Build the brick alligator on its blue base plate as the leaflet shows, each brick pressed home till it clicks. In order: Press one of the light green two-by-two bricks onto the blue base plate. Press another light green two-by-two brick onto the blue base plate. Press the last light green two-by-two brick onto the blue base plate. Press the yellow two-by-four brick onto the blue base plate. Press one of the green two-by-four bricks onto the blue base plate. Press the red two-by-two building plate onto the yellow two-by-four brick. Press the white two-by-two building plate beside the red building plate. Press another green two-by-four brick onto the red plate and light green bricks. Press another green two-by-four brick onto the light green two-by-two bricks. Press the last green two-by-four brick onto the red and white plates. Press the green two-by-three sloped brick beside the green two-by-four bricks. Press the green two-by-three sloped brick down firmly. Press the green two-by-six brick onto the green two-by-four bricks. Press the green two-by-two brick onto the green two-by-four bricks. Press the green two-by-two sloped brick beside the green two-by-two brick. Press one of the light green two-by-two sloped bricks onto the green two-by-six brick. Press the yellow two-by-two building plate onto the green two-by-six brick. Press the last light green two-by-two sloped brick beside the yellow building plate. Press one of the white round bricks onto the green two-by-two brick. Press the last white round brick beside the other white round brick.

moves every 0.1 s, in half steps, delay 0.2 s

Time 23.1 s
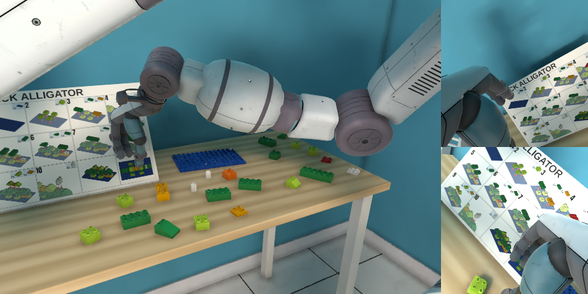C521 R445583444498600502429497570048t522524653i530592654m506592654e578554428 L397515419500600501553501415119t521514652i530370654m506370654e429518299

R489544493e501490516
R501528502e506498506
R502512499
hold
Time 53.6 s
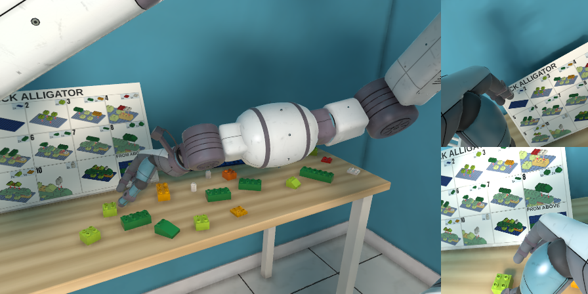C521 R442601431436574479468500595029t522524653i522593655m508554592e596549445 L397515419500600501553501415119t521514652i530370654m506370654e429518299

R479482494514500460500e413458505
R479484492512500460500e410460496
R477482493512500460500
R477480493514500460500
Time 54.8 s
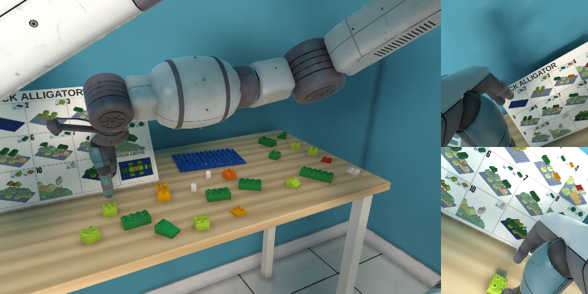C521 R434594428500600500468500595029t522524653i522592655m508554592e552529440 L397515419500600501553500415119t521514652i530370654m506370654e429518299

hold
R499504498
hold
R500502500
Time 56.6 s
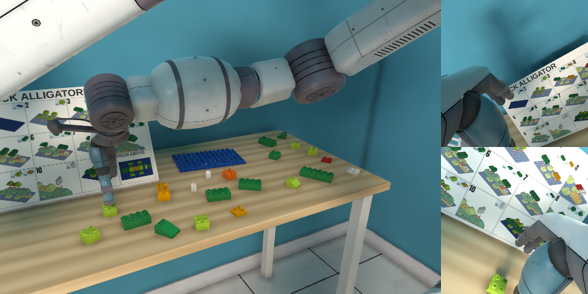C521 R434594428500600500468500595119t521486652i529629654m506627655e552529440 L397515419500600501553501415119t521514652i530370654m506370654e429518299

R490500495504498501500t500509501i500490500m500490500
R487544494504498501500t500510500i500490500m500490500
R492560494504498501500t500510500i500490500m500490500e495514478
R495542497t500511500i501490500m500490500e498508488
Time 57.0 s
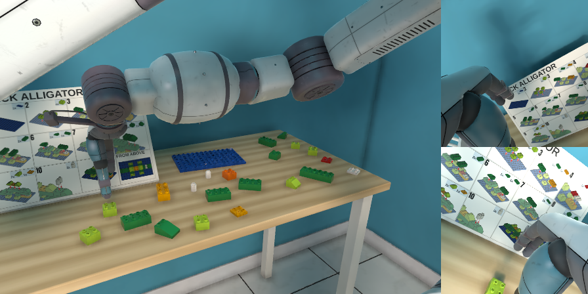C521 R433590428499600501467499594102t522495653i529617655m506616655e551528440 L397515419500600501553501415119t521514652i530370654m506370654e429518299

R500524500t500511500i501490500m500489500e501502496
R502514499501500502500t500511500i500489500m500489500e503504497
Rt500511500i500489500m500490500
Rt500511500i500495500m500495500
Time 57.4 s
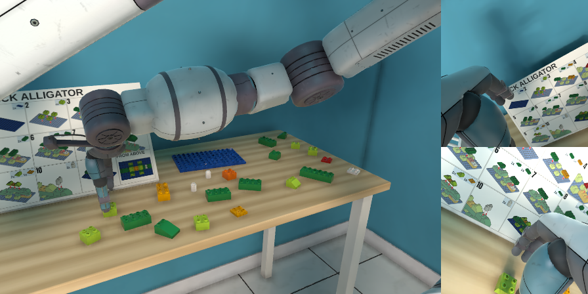C521 R432600427499600503466497594075t522508653i530604655m506603655e550530437 L397515419500600501553501415119t521514652i530370654m506370654e429518299

Rt500509500i500496500m500497500
Rt500502500i500496500m500498500
Rt500498500i500498500m500499500
Rt500501500
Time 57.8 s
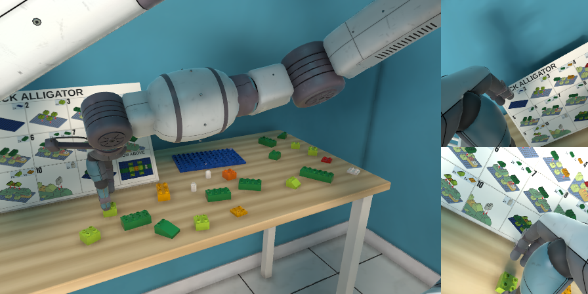C521 R432601427498600503466496594052t522521653i530594655m506593655e550530437 L397515419500600501553501415119t521514652i530370654m506370654e429518299

R503498501t500504500i500498500m500499500
Rt500510499i500494499m500497499
Rt500501500i500501500m499500500
Ri500503500m500501500
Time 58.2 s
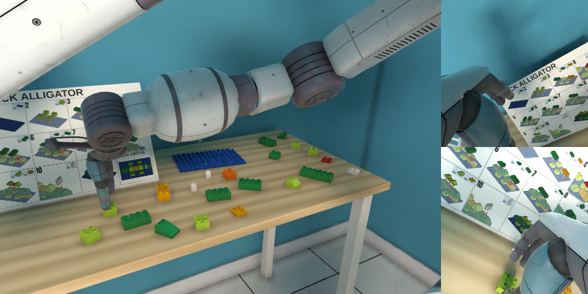C521 R432600427498600504466496594049t522522653i530592655m506592655e550530437 L397515419500600501553501415119t521514652i530370654m506370654e429518299

hold
hold
R500514500
R501528502
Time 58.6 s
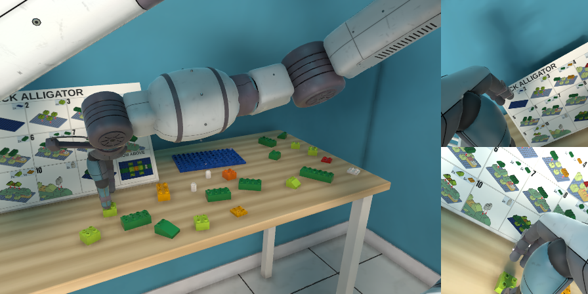C521 R432600427498600504466496594048t522524653i530592655m506592654e551530437 L397515419500600501553501415119t521514652i530370654m506370654e429518299

R502534499
R500526500
R500516500
R501512502
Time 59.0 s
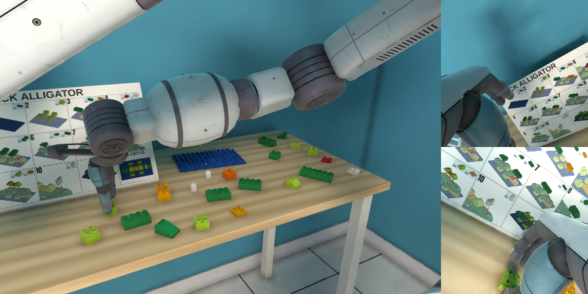C521 R432605427499600504466496594048t522524653i530592655m506592654e551532435 L397515419500600501553501415119t521514652i530370654m506370654e429518299

hold
hold
hold
Rt500502500i500498500m500499500
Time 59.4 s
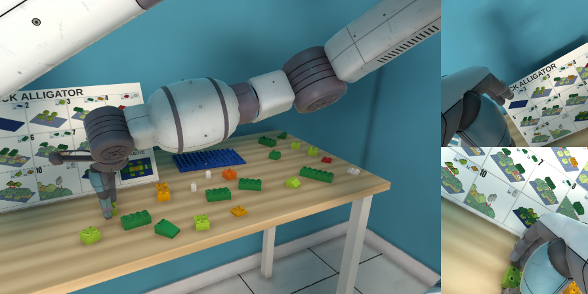C521 R432607427499600503466496594048t522524653i530592655m506592654e551532434 L397515419500600501553501415119t521514652i530370654m506370654e429518299

Rt500506500i500495500m500495500
Rt500509500i500492500m500492500
Rt500511500i500490500m500490500
Rt500511500i500489500m500489500
Rt500502500i500498500m500499500
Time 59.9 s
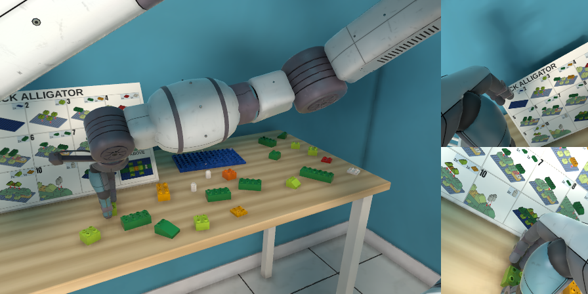C521 R432607427498600504466496594038t522529653i530587655m506587654e551532434 L397515419500600501553501415119t521514652i530370654m506370654e429518299

Rt501512496i500493497m500498498
Rt502524492i499486495m500495497
R500496500t503528490i499482494m500491496
R503474501
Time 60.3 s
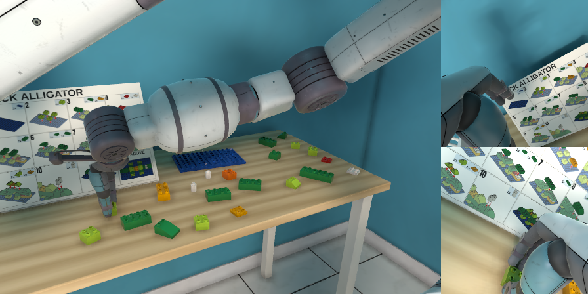C521 R432607427498600503466496594028t522534653i530582655m506582654e551532434 L397515419500600501553501415119t521514652i530370654m506370654e429518299

R508452506t503527491i500480494m501489497e506484525
R535450529e531484549
R562462553e560490567
R582476572499500498500e579498573
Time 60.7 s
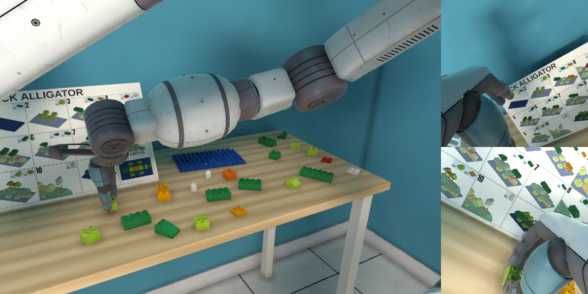C521 R433602428498600504466496594026t522536653i529582654m506582654e552531437 L397515419500600501553501415119t521514652i530370654m506370654e429518299

R586482577e586496571
R585488580e587494566
R581488581e587490560
R579492581e585488554
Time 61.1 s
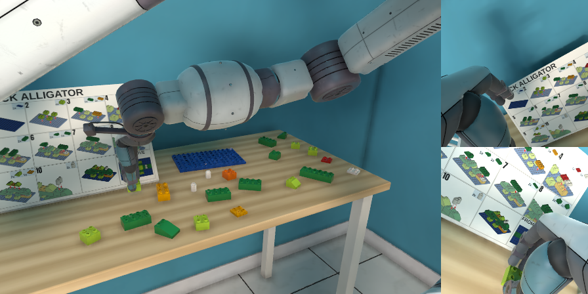C521 R448596440498600504466496594025t522536653i530581654m506582655e566530451 L397515419500600501553501415119t521514652i530370654m506370654e429518298

R577492586e584484550
R573496590e583482547
R570498591e579482542
R565496595500502500500e575478536
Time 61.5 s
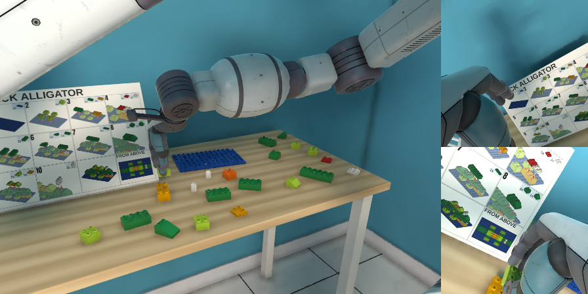C521 R464594457498600504466496594025t522536653i530581654m506582655e584527463 L397515419500600501553501415119t521514652i530370654m506370654e429518298

R561498598e570476534
R556498600e565474531
R554502600e559476527
R549500604e554476522
